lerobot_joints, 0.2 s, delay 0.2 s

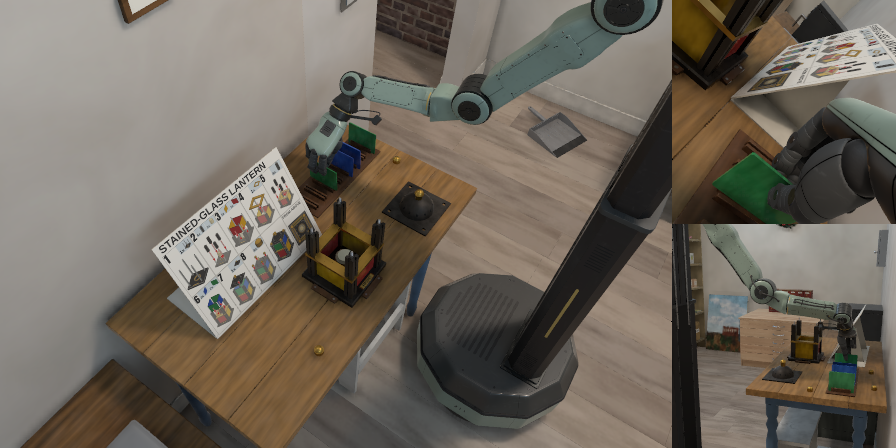R joints -7 29 54 40 -73 -93, 655 198 94, 14 4 -99, 4 100 5, 0, tips 20 48 148, 30 65 150, 8 65 149, -14 50 69. Torso joints 822. Base. Camera -16 1113 1285, 34 -51 -79, -82 -57 1
{"j1.pos": -6.6, "j2.pos": 28.5, "j3.pos": 54.3, "j4.pos": 40.2, "j5.pos": -72.6, "j6.pos": -92.6, "grip.pos": 0, "thumb_x.pos": 19.6, "thumb_y.pos": 48.0, "thumb_z.pos": 148.2, "index_x.pos": 30.3, "index_y.pos": 64.5, "index_z.pos": 149.8, "middle_x.pos": 7.8, "middle_y.pos": 65.1, "middle_z.pos": 149.5, "ring_x.pos": -13.6, "ring_y.pos": 50.2, "ring_z.pos": 68.8, "t1.pos": 822.1, "forward.pos": 0.0, "left.pos": 0.0, "turn_left.pos": 0.0}

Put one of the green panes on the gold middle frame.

{"j1.pos": -11.7, "j2.pos": 19.3, "j3.pos": 75.4, "j4.pos": 33.7, "j5.pos": -71.0, "j6.pos": -70.2, "grip.pos": 0, "thumb_x.pos": 21.7, "thumb_y.pos": 65.7, "thumb_z.pos": 141.4, "index_x.pos": 28.5, "index_y.pos": 56.3, "index_z.pos": 146.7, "middle_x.pos": 7.2, "middle_y.pos": 56.7, "middle_z.pos": 145.6, "ring_x.pos": -13.8, "ring_y.pos": 51.4, "ring_z.pos": 67.6, "t1.pos": 822.2, "forward.pos": 0.0, "left.pos": 0.0, "turn_left.pos": 0.0}
